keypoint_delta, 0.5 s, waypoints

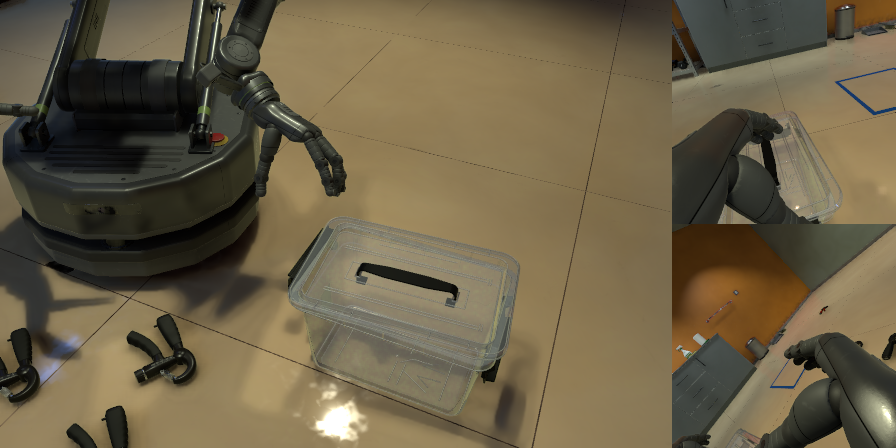R -480 443 778, 99 3 -16, -16 -13 -98, 96, tips 15 -12 123, 21 106 124, 4 106 125, -13 107 122, -28 104 102. L -52 522 736, 6 85 -53, -92 25 30, 96, tips 15 12 122, 21 -107 123, 4 -108 124, -13 -110 120, -28 -107 100. Camera 872, 1 62 78, 100 -2 0

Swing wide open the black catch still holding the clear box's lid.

R500500500 L524546433515522595513540578t500504499i500498499m500498500r500500500l500499499
